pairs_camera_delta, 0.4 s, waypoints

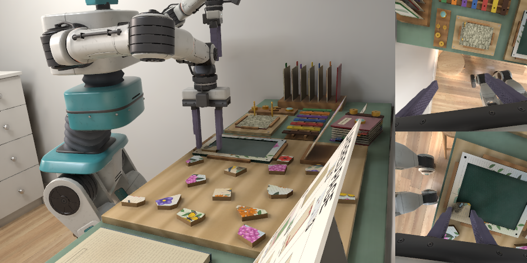R 34 37 1080, 7 95 30, 95 3 -32, 50. L 75 -293 1428, 7 95 30, -15 30 -94, 128. Base. Camera 1203, -7 -95 -30

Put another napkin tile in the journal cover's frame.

R: position x=+40 y=-18 z=-28 rotation rx=+1.6 ry=+21.0 rz=+6.5 | L: position x=+0 y=+0 z=+0
